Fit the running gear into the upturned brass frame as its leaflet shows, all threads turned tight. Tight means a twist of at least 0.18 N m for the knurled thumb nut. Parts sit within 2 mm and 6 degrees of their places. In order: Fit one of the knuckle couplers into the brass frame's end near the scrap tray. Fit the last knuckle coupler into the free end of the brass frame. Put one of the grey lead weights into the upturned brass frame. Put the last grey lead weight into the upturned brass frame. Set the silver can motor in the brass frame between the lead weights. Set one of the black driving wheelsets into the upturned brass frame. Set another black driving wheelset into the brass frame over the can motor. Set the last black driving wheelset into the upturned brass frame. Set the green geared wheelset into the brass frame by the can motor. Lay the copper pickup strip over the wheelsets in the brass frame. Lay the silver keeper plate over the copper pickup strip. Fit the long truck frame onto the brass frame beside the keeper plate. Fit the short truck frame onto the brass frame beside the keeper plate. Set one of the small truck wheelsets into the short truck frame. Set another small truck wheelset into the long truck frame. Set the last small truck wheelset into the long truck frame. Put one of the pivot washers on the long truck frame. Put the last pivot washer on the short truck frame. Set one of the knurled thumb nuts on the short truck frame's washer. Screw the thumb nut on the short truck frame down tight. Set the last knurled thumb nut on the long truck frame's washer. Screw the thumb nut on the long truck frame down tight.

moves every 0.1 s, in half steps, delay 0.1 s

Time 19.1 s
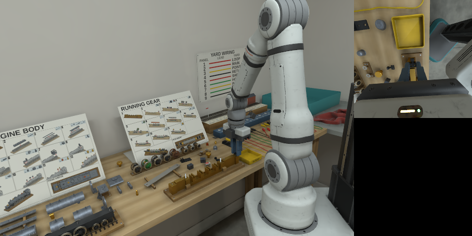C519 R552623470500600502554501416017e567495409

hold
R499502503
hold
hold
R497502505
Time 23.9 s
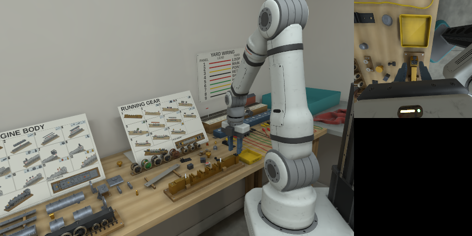C519 R550620472498600499571501429032e566495411

R471500522502428499500
R471500520502426499500
R471502520502426499500
R471510520502426499500
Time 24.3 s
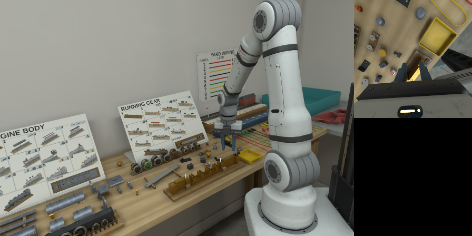C519 R543620477499600500597501477032e564496415

R471522522500424500500
R471534520500426500500
R471542520502432499500
R476542516503438501500
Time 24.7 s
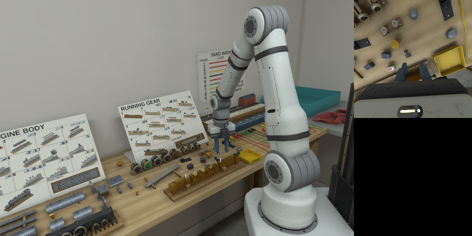C519 R537627482500600500595500531032e559499424

R485532511501458502500
R492522507500478500500
hold
R498502501
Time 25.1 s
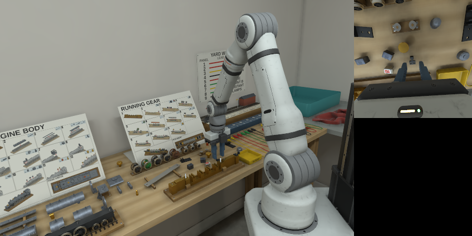C519 R534633483500600501586500550032e556501429

hold
hold
R499506498500498500500
R499512498500496500500
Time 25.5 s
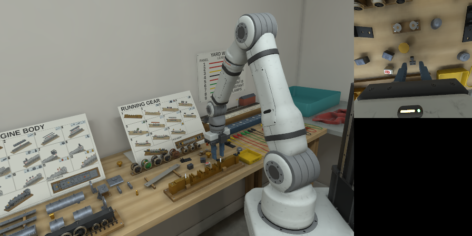C519 R534633483500600501586500551032e556501429

R497514499
R498514501
R500512500
hold
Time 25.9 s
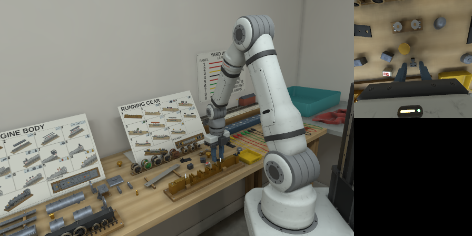C519 R534636483500600501586500552032e555503432

R500502500
R500500500500500500468
hold
hold
hold
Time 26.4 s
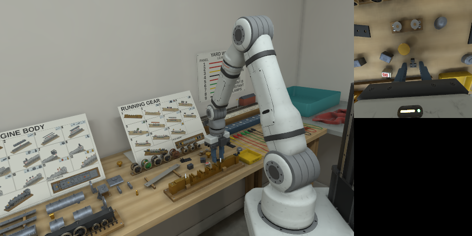C519 R534636483500600501586500552027e555503432

hold
hold
hold
hold
R499488498500498500500
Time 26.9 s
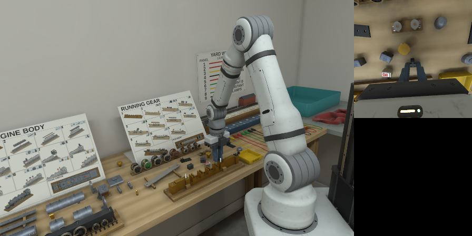C519 R534636483500600501586500552017e555503432

R496474495500496500500
R481456481500484500500
R465442463500470500500
R448436443500454500500
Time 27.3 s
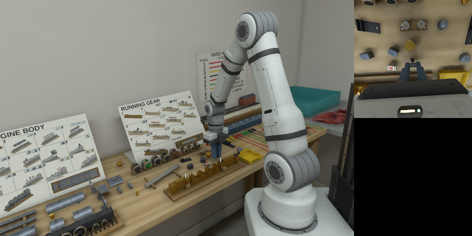C519 R530627479500600501579499562017e557499423

R435440429500442500500
R428458422498438501500
R426478421498436501500
R426492421498434501500
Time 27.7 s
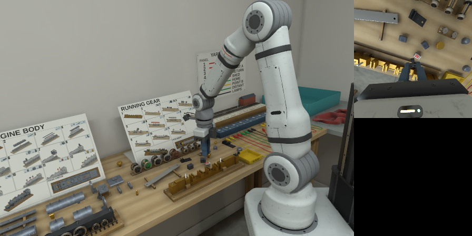C519 R515618462500600501544499590017e557495409

R426498421498434501500
R426500421499436503500
R426500421499436503500
R426500421498434501500
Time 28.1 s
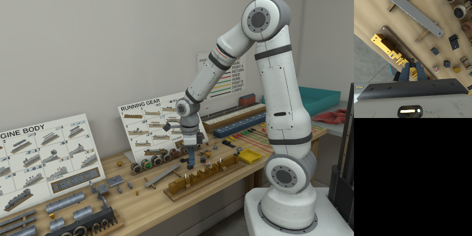C519 R499618445499600501496499600017e554495404

R426502421498436501500
R430510428498440501500
R440518438498448501500
R459520459498466501500
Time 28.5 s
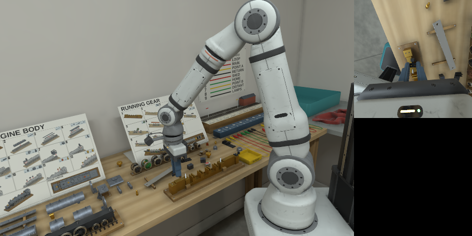C519 R485619429500600500454500589017e547496402

R478516478498482501500
R491508492
R497504499501498502500
hold
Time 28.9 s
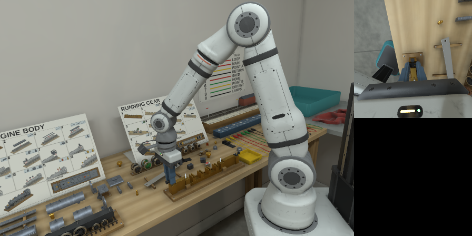C519 R482622426499600500446500584017e544497402

hold
hold
R500504500
R502510499
R500510500
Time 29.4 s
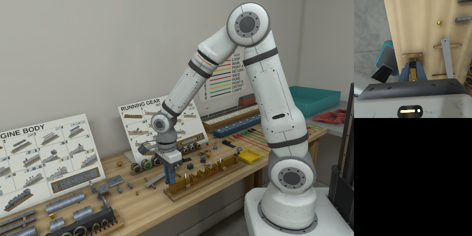C519 R482622426499600500447499584017e543497403

hold
hold
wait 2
R502504499
R504504499500500500500
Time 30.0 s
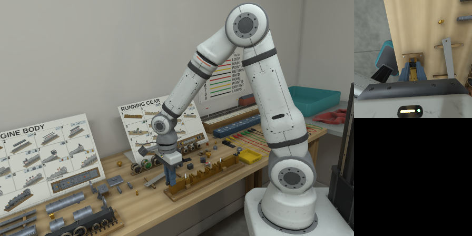C519 R482623426499600500447499584017e543498403

hold
R504498499
hold
hold
R502498499
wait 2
R500504500501500497500
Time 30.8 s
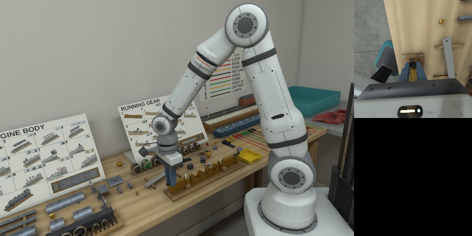C519 R482623426499600500446499584017e543498403

R500508500503500495500
R500508500503500495500
hold
R499504498
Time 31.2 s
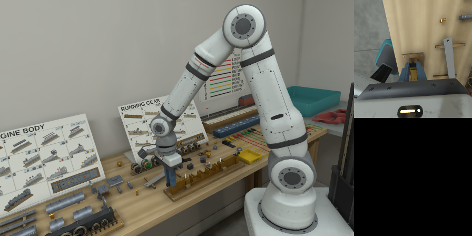C519 R482624426501600502447499585017e541498403

R497504499
hold
R497504499500500500510
R497504499500500500507
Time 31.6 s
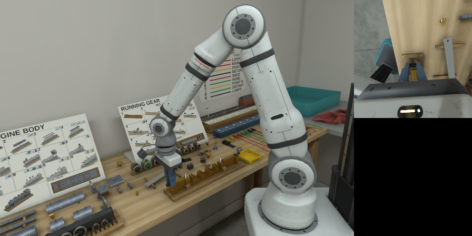C519 R482624426502600502447499585018e541498403

hold
hold
hold
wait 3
R500490500
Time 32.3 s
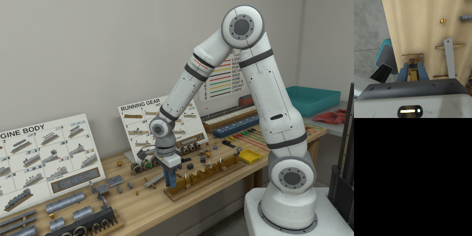C519 R482625426502600502447499585024e540498403

R504482505500500500507
R511472520
R517470539498498501500
R527478563
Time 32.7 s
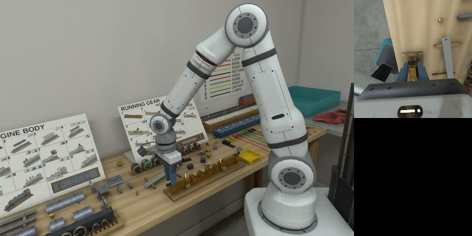C519 R483620429502600502446499584030e545497403

R535490581498496501500
R540496590501496502500
R540502592501496502500
R540518592
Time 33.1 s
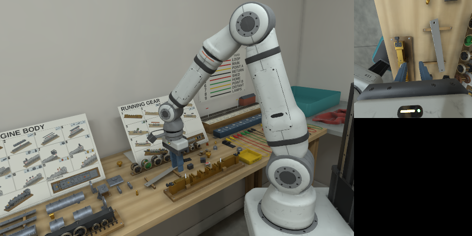C519 R491618447500600501444500583031e548497409

R540534592500496500500
R538544584500496500500
R531544570
R521538546501498502500
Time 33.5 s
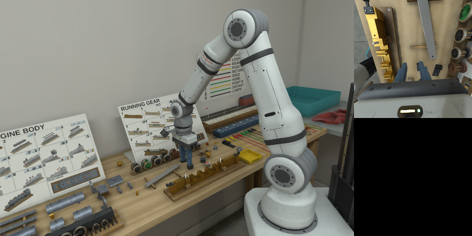C519 R500625465500600500442500582031e544501420

R510528524
R505514509
hold
hold
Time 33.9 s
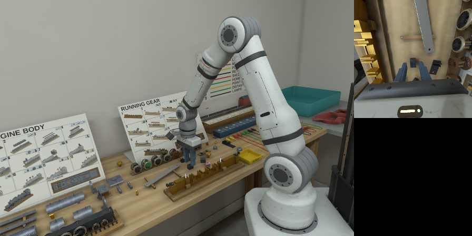C519 R502630470499600500441499581031e543502424

hold
R500508500
R500514500500502500500
R500518500
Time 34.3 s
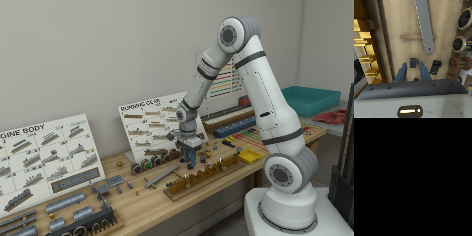C519 R502632470499600500442499581031e542503425

R500518500500502500500
R500514500
R500508500
R500504500
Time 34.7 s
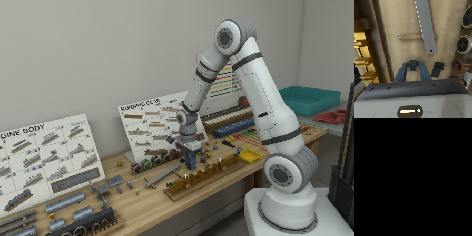C519 R502635470499600500443499582031e541504426

hold
hold
R500498500500500500468
hold
hold
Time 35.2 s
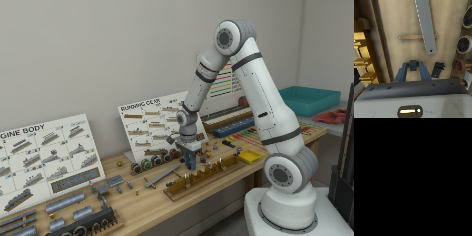C519 R502635470499600500443499582028e541504426

hold
hold
hold
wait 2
R500488500
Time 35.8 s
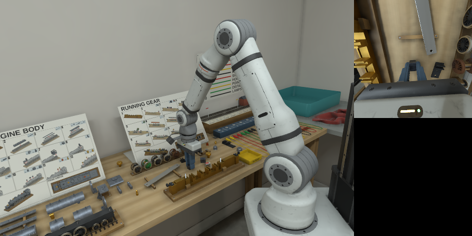C519 R502635470499600500443499582017e541504426

R502474493
R504458473
R507450451500502500500
R511450425500504500500
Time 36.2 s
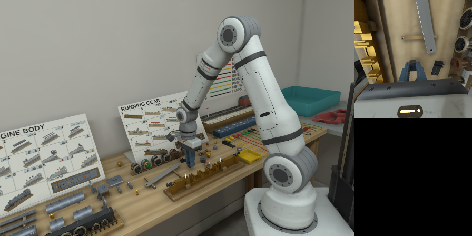C519 R502629467499600500443499582017e546500419

R516458407500506500500
R516476407
R513492418497504499500
R507500445
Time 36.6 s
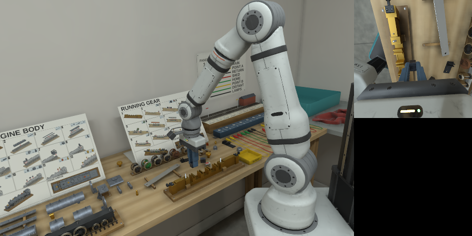C519 R505621448499600501446498584017e555495405

R503502470
R502504487
hold
hold
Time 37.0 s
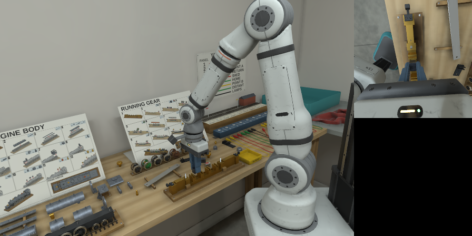C519 R506622442499600500446500584017e556495403

hold
R501504502
R501508502
R500508500
hold
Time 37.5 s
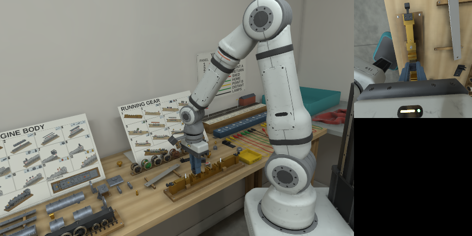C519 R506623442499600500446500584017e555495404

hold
R500500500
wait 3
R500508500
R500518500
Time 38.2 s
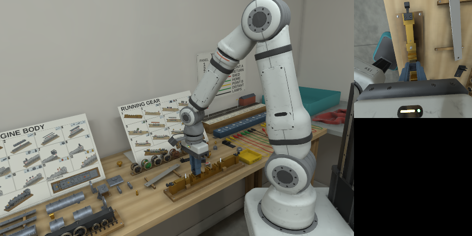C519 R506624442499600500446500584017e554495405

R500522500
R500518500
R500512500
R500506500
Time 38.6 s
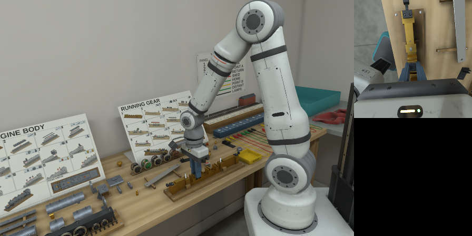C519 R506628442499600500446500584017e551496407

hold
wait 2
R500500500
R500502500500500500510
R500502500500500500507
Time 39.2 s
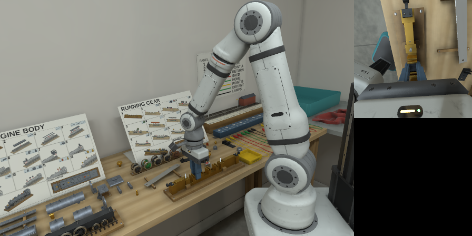C519 R506629442499600500446500584017e551496408

hold
hold
hold
hold
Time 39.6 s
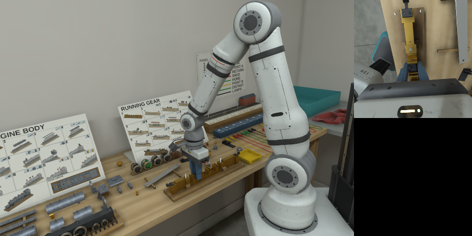C519 R506629442499600500446500584024e551496408

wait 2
R500490500
R500480500
R500472500
R500472500500502500507
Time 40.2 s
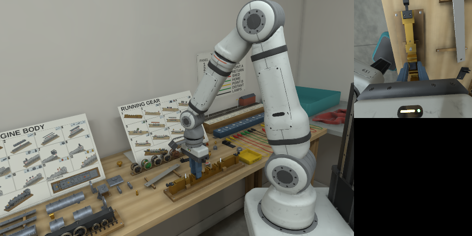C519 R506625442499600500446500584024e553495405

R501480502
R502492508500504500500
R507498529500512500500
R513500553500522500500
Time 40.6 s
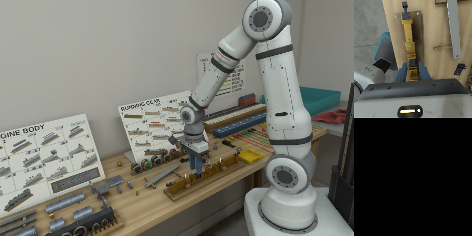C519 R507623445499600500450500587031e555495405

R521500577500532500500
R527502594500540500500
R527506603500542500500
R526512601502542499500
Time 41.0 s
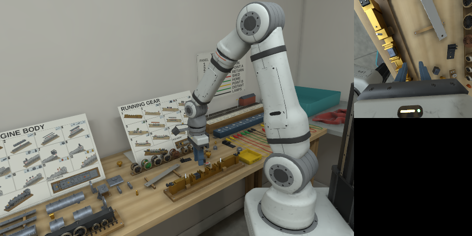C519 R512623464499600499476500597031e553497414

R526522593501540497500
R522530581501534497500
R514530556502524499500
R507522527502512499500
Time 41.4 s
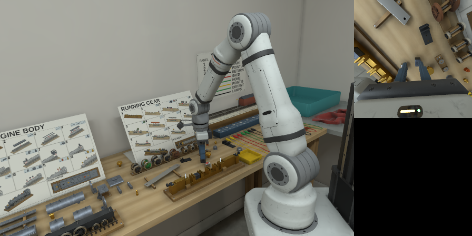C519 R517629481499600500501500600031e550502427

R503510510502504499500
hold
R500500500
R499500498500500500500
hold
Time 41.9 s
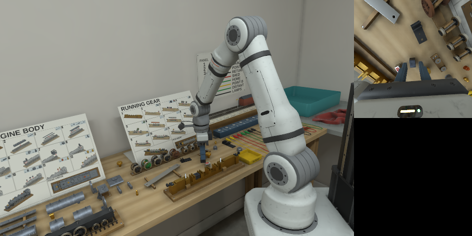C519 R517630482500600500503500600031e549503429

hold
R500506500
R500514500500498500500
R500520500
R500518500500498500500
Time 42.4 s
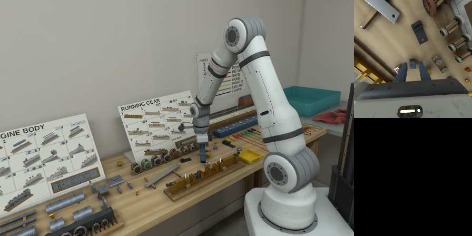C519 R517633482500600500502500600031e548504430

R500512500
R502508499
hold
hold
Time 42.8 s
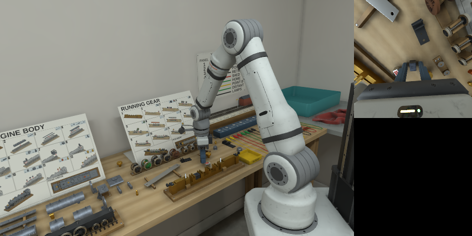C519 R517635482500600500501500600031e547504432

R500500500500500500469
hold
hold
hold
hold
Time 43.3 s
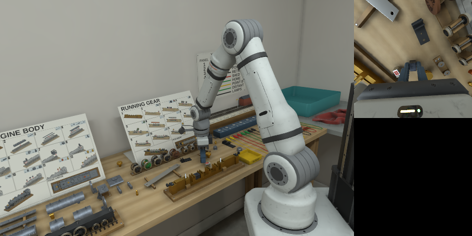C519 R517635482500600500501500600017e547504432

hold
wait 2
R500486500
R500472494500496500500
R506458473500484500500
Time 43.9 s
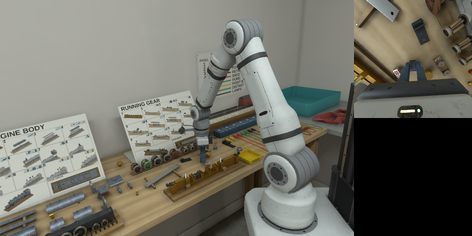C519 R517633482500600500501500600017e548503430

R510448448500472500500
R514448422500458500500
R517460404500446500500
R519478403500446500500
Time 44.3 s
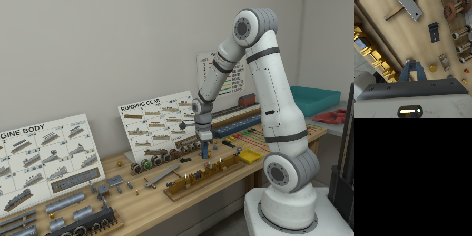C519 R519623469500600501476499597017e556496413

R519492416497452499500
R511502444497468499500
R505504471498482501500
R503502489
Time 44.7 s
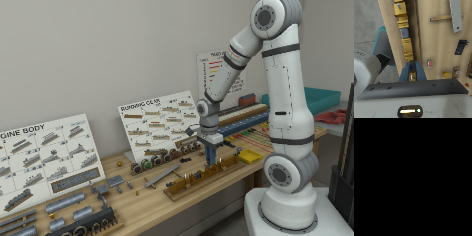C519 R522622453500600501448499586017e561494404

hold
hold
hold
R500504500
R500508500
